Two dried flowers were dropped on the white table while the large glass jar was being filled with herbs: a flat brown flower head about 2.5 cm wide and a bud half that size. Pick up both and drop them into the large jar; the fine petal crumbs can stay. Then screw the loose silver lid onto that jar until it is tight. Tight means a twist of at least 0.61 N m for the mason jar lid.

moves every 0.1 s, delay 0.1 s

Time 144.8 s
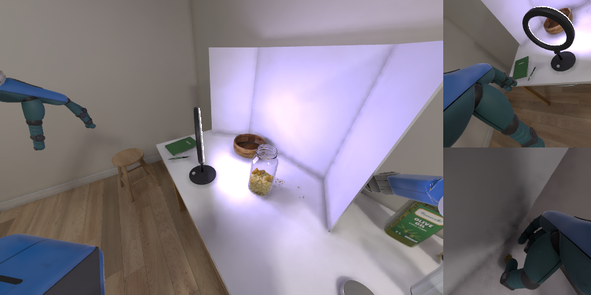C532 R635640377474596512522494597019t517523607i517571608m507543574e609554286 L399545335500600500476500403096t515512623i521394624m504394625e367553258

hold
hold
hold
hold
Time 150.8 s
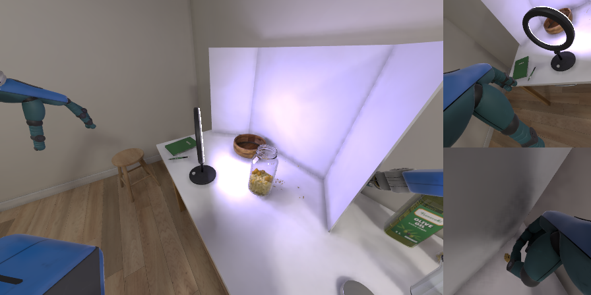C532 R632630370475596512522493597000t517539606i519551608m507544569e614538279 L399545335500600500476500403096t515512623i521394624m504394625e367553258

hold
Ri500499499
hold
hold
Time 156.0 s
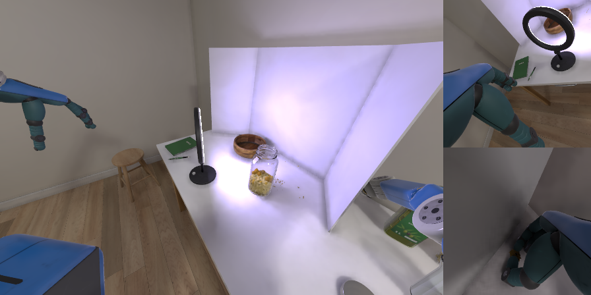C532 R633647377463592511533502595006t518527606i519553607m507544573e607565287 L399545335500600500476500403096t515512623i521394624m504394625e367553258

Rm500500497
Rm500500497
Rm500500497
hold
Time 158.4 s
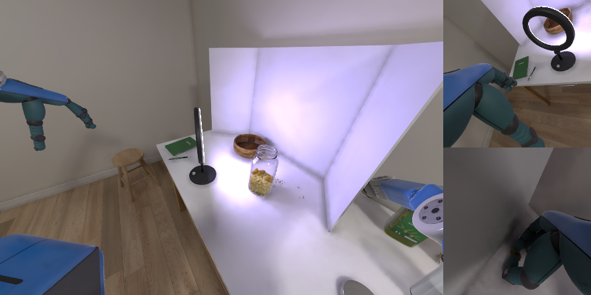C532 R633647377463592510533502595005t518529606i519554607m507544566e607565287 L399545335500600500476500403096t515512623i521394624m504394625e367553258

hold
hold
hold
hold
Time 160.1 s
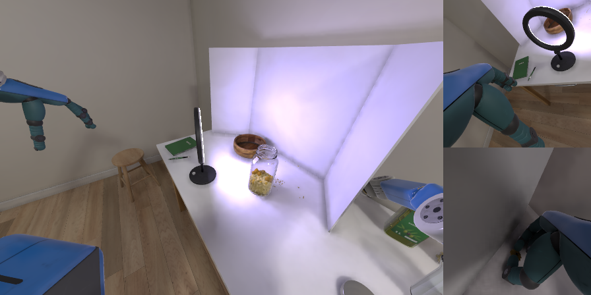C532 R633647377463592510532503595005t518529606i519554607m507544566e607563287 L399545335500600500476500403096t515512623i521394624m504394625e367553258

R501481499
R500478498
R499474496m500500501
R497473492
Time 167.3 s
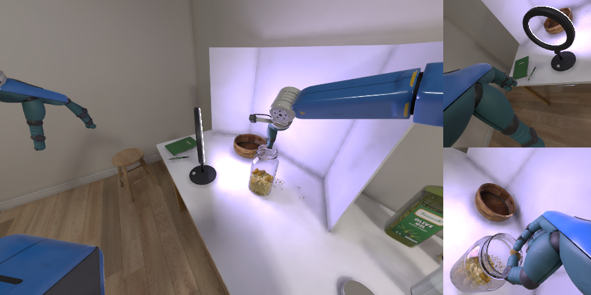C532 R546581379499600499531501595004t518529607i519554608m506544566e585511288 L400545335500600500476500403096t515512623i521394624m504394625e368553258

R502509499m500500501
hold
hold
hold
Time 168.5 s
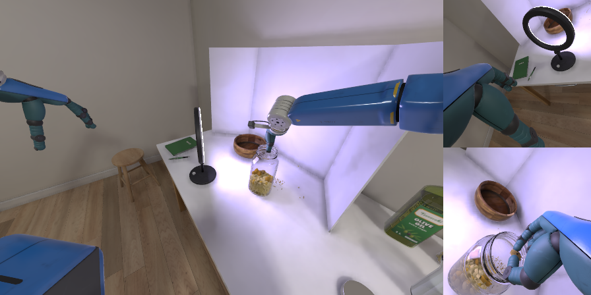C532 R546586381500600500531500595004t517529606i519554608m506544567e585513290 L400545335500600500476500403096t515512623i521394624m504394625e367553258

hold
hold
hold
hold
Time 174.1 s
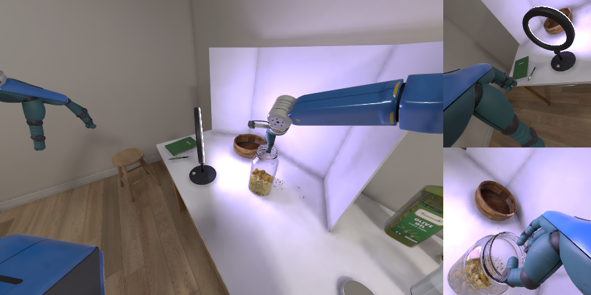C532 R546586381500600500531500595014t517526606i517568608m506543574e585513290 L400545335500600500476500403096t515512623i521394624m504394625e367553258

hold
hold
hold
hold
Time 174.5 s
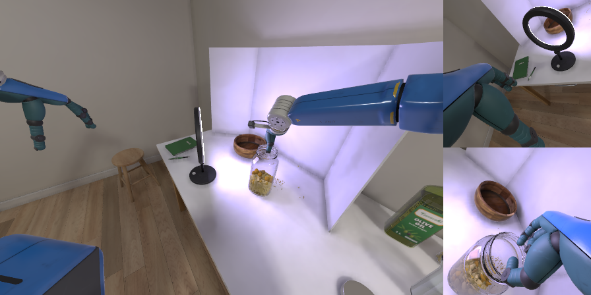C532 R546586381500600500531500595014t517526606i517568608m506543574e585513290 L400545335500600500476500403096t515512623i521394624m504394625e367553258

hold
hold
hold
hold
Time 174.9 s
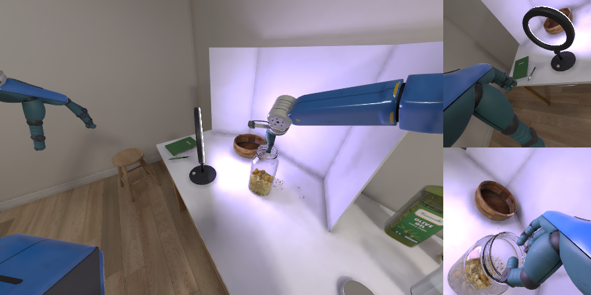C532 R546586381500600500531500595014t517526606i517568608m506543574e585513290 L400545335500600500476500403096t515512623i521394624m504394625e367553258

hold
hold
R500486498500504500500t500498500i500502499 L507505498500504500500
R498475496500509500500t499496500i499504499 L513513497500509500500
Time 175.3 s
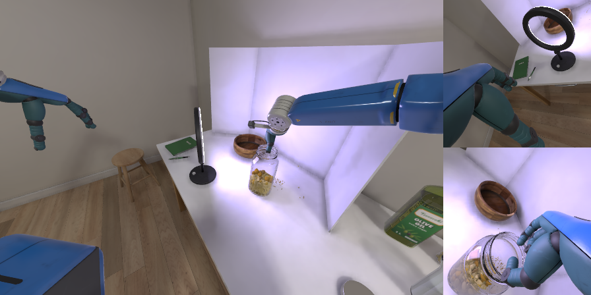C532 R546586381500600500531500595014t517526606i517568608m506543574e585513290 L400545335500600500476500403096t515512623i521394624m504394625e367553258

R490468489500513500500 L519521496500514500500
R481471479500514500500t499495500i499505500 L521525496500517500500
R470479468500516500500t498488507i498514510e476476493 L525528496500519500500
R465488460500518500500t499483515i498524518e472476493 L527530496500520499500
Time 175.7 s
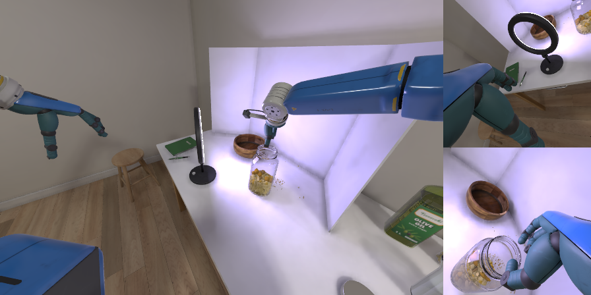C532 R543576377500600500544500590021t516522606i517572607m506543574e581508288 L406552334499600500460499408096t515512623i521394624m504394625e367557257

R468497453500519500500t499474516i499527514e474478492 L528532495501521499500
R477503449500519500500t499477509i501517505 L528532495500521499500
R493510448500519500500t501485503i501508500 L528532496500521500500
R509516448499519500500t501494500i501504499 L529531496500521500500
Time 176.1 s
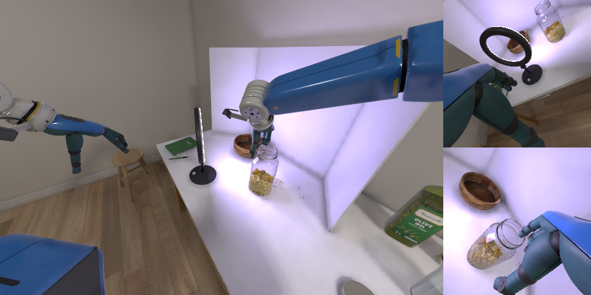C532 R531574360500600500565500576062t515496624i515602624m506543574e572499284 L416565333500600500437500423096t515512623i521394624m504394625e367562256

R524521452499519500500t500497500 L530532496500521500500e501504504
R532523456499519500500 L529531496500521500500e501501505
R536524459500520500500 L528531496500521500500e501500507
R536524460500520500500 L528531496501521499500e502498509
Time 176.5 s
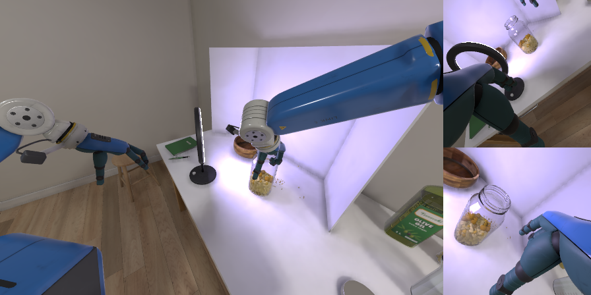C532 R538582342500600500582500557071t515488623i516606624m506543574e575495280 L427578333499600499417499444096t515512623i521394624m504394625e368563258

R536524461499519500500 L528532496501521499500
R535523461499519500500e515501493 L528531496500521500500
R536524461499519500500e515503493 L529529497500521500500
R536524460500519500500e516504493 L532526500500519500500
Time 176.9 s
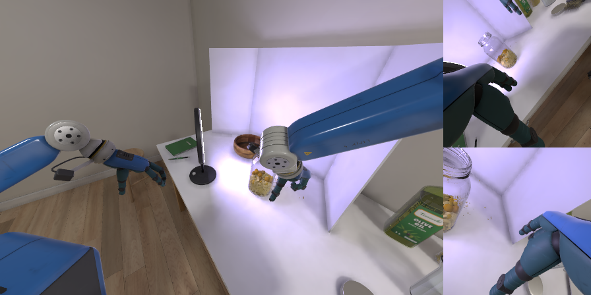C532 R551592327500600500594500534071t515488623i516606623m506543574e582495277 L438591332500600500405500469096t515512623i521394624m504394625e368562263

R536524460500519500500e519506494 L536519504
R536524460500519500500e520507495 L540512508500499500500
R537524460499519500500e523510495 L540501512501489499500
R537524460499519500500e535520494 L539494514501483499500
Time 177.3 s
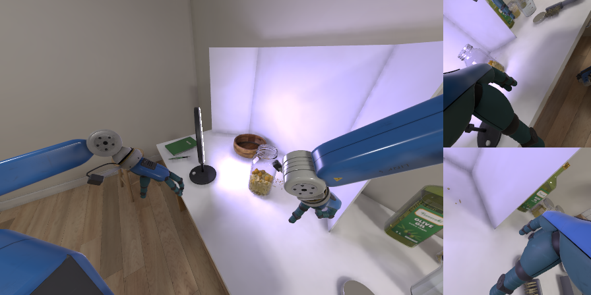C532 R565601312500600501600500509071t515488623i516606623m506543574e589496274 L451600333499600499401499484096t515512623i521394624m504394625e371553274

R535524460499519500500e545531491 L535490514500482499500
R535524461500519500500e548536486 L531490513500484500500
R535524462500518500500e546536481 L525491510500487500500
R534522464500517500500e542535476 L518493507501490500500
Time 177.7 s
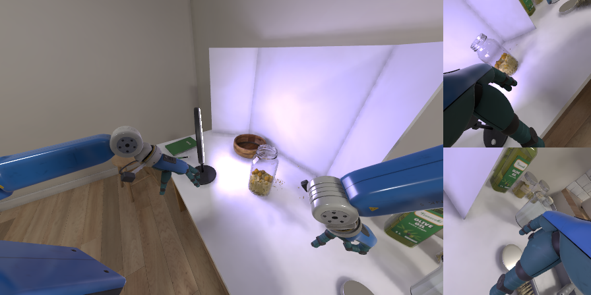C532 R579611297499600500599501483071t515488623i516606623m506543574e605506270 L464598339500600499407500463096t515512623i521394624m504394625e375553284

R530519466500516499500e536531475 L510495503
R526517470500514499500e530529475
R520514476500511499500e522522479
R515510482500508500500e516517481
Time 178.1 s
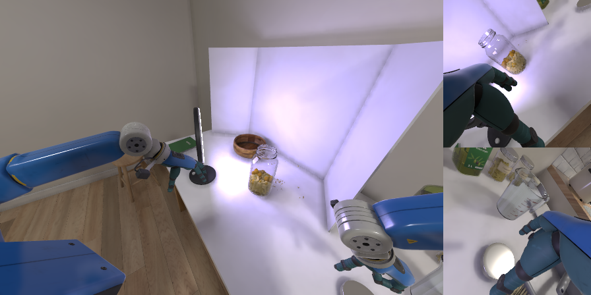C532 R591619285500600500593500463071t515488623i516606623m506543574e619519261 L469596342500600500411500455096t515512623i521394624m504394625e377556289

R509505490500505500500e509510489
hold
R500499499
hold
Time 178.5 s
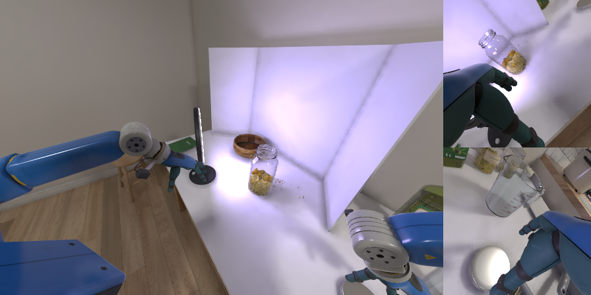C532 R595622280500600500589500455071t515488623i516606623m506543574e624523256 L469596342500600500410500455096t515512623i521394624m504394625e377556289

hold
hold
hold
R500500500 L500497498
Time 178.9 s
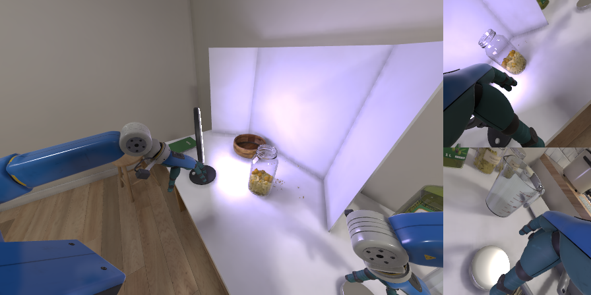C532 R595622280500600500589500455071t515488623i516606623m506543574e624523256 L469596342500600500410500455096t515512623i521394624m504394625e377556289

hold
hold
hold
hold
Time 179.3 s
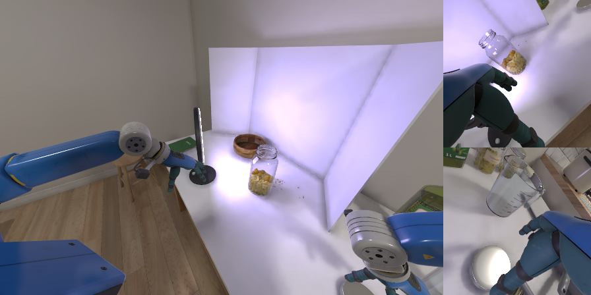C532 R595623281500600500589500455071t515488623i516606623m506543574e624523256 L469596342500600500410500455096t515512623i521394624m504394625e377556289

Rm500500501
Ri502500501m499502514
Ri504500501m498516536
Ri505500501m498547547
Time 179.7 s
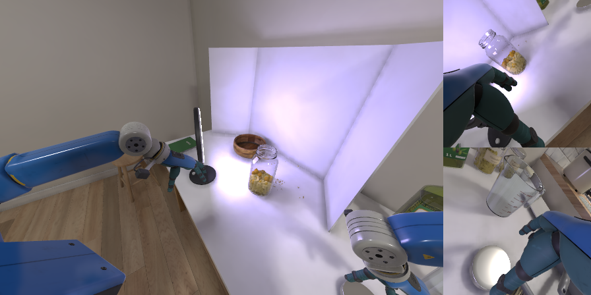C532 R595623281500600500590500455071t515488623i516606624m506543578e624523256 L469596342500600500410500455096t515512623i521394624m504394625e377556289

Rm499558535
Rm500546514
Rm500521501
Rm500508500
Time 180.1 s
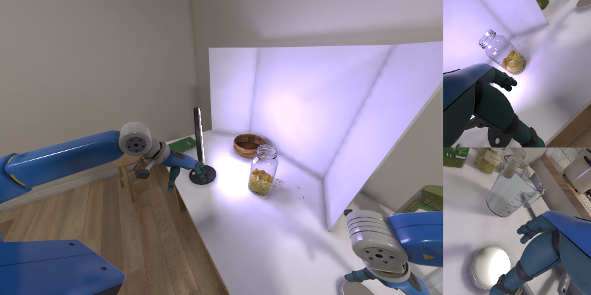C532 R595623281500600500590500455096t515488623i521604625m504598626e624523256 L469596342500600500410500455096t515512623i521394624m504394625e377556289

Rt500499500m500504500
hold
hold
hold
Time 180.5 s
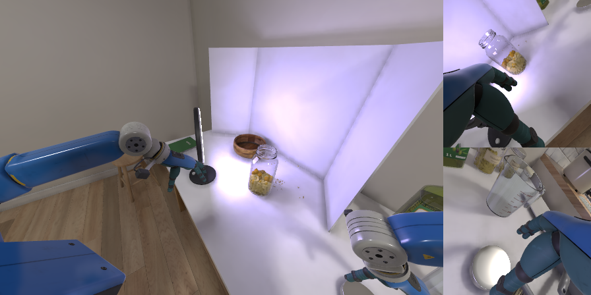C532 R595623281500600500590500455096t515487623i521604625m504606626e624523256 L469596342500600500410500455096t515512623i521394624m504394625e377556289

hold
hold
hold
hold
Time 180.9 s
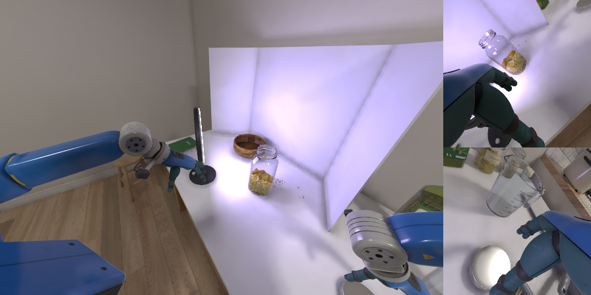C532 R595623281500600500590500455096t515488623i521604625m504606625e624523256 L469596342500600500410500455096t515512623i521394624m504394625e377556289

hold
hold
hold
hold
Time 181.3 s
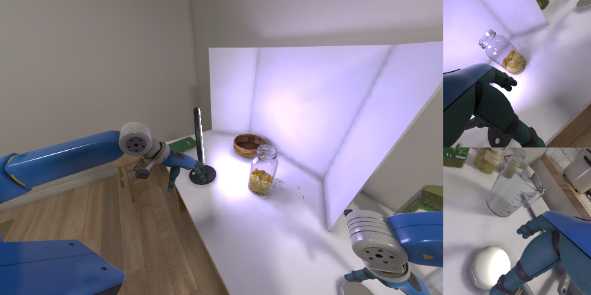C532 R595623281500600500590500455096t515488623i521604625m504606625e624523256 L469596342500600500410500455096t515512623i521394624m504394625e377556289

hold
hold
hold
hold
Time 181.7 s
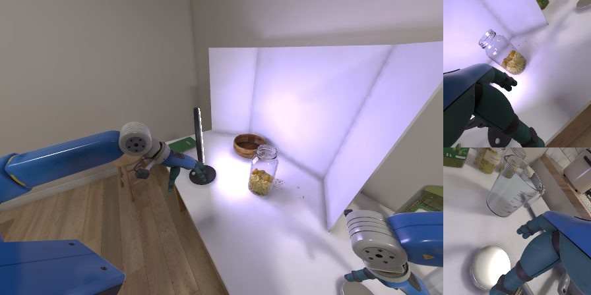C532 R595623281500600500590500455096t515488623i521604625m504606625e624523256 L469596342500600500410500455096t515512623i521394624m504394625e377556289

hold
hold
hold
hold
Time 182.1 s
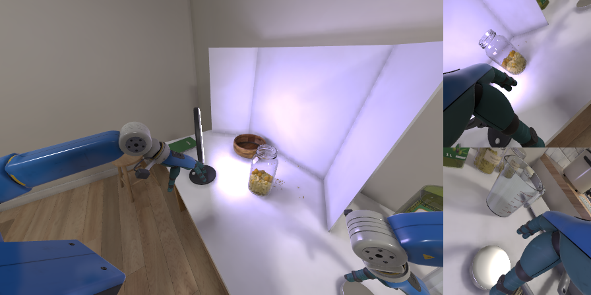C532 R595623281500600500590500455096t515488623i521604625m504606625e624523256 L469596342500600500410500455096t515512623i521394624m504394625e377556289

hold
hold
hold
hold
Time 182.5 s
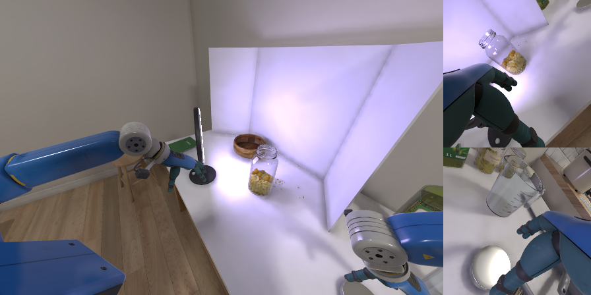C532 R595623281500600500590500455096t515488623i521604625m504606625e624523256 L469596342500600500410500455096t515512623i521394624m504394625e377556289

hold
hold
hold
hold
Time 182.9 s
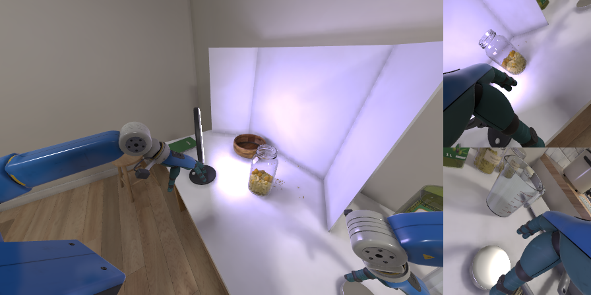C532 R595623281500600500590500455096t515488623i521604625m504606625e624523256 L469596342500600500410500455096t515512623i521394624m504394625e377556289

hold
hold
hold
hold
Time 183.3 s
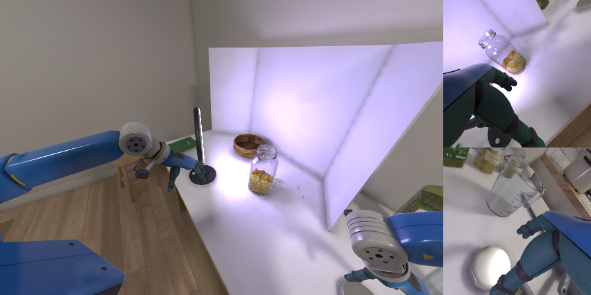C532 R595623281500600500590500455096t515488623i521604625m504606625e624523256 L469596342500600500410500455096t515512623i521394624m504394625e377556289

hold
R499509499
R498521499
R498530498
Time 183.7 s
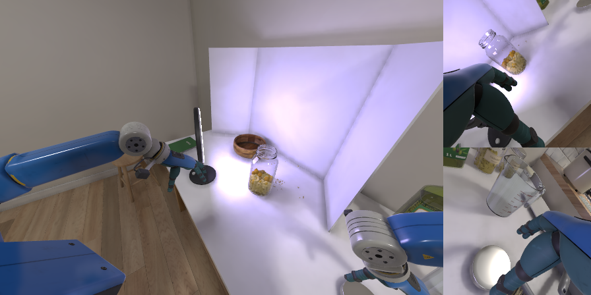C532 R595624281500600500589500455096t515488623i521604625m504606625e624524257 L469596342500600500410500455096t515512623i521394624m504394625e377556289

R498533499
R499531499
R500526499
R500518498e501519506
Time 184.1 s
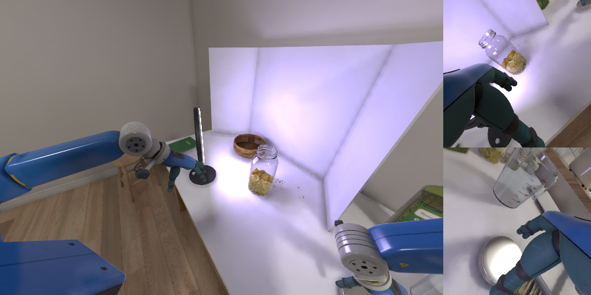C532 R594636280500600500589500455096t515488623i521604625m504606625e622532265 L469596342500600500410500455096t515512623i521394624m504394625e377556289

R500513498e503517502
R500506499e502511500
Re501503500
hold
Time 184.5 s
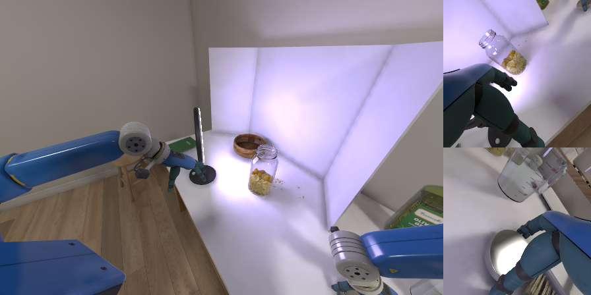C532 R594642280500600500589500455096t515488623i521604625m504606625e623538266 L469596342500600500410500455096t515512623i521394624m504394625e377556289

Rt500507502i500495501m500495500
R500499499i500495501
Ri500497500
Rt501500500i500505498m500495500
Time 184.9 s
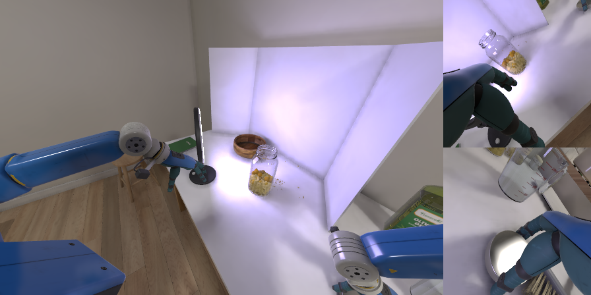C532 R594642280500600500590500455094t515492624i521598626m504603625e623538266 L469596342500600500410500455096t515512623i521394624m504394625e377556289

hold
Rm500495500
Rt499500500m500495500
Rm500495500
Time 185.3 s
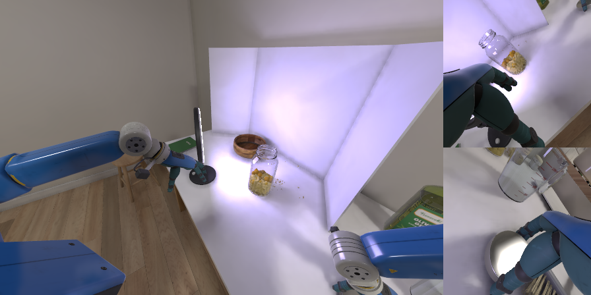C532 R594642280500600500590500455092t516491624i521599626m504598625e623538266 L469596342500600500410500455096t515512623i521394624m504394625e377556289

Rm500495500
Rt500502501m500501500
Rt500516503i500496501m500497500
Rt501531504i500487503m500492500
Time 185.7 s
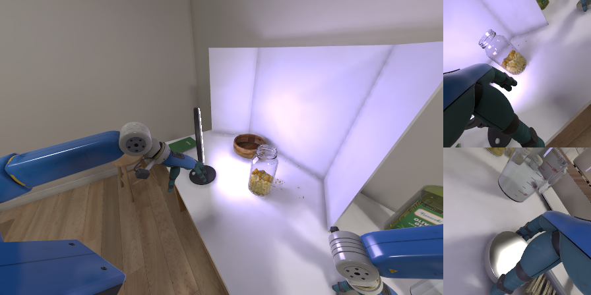C532 R594642280500600500590500455091t515490624i521599626m504594625e623538266 L469596342500600500410500455096t515512623i521394624m504394625e377556289

Rt501539502i500480503m500486499
Ri499480502m500485499
hold
Rm501486499
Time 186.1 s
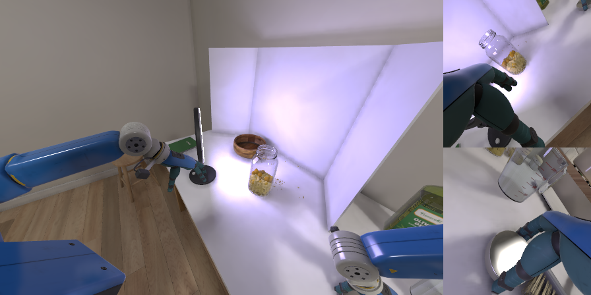C532 R594642280500600500589500455085t515495625i521596627m504594626e623538266 L469596342500600500410500455096t515512623i521394624m504394625e377556289

Rm501487499
hold
R500498499
R500492499
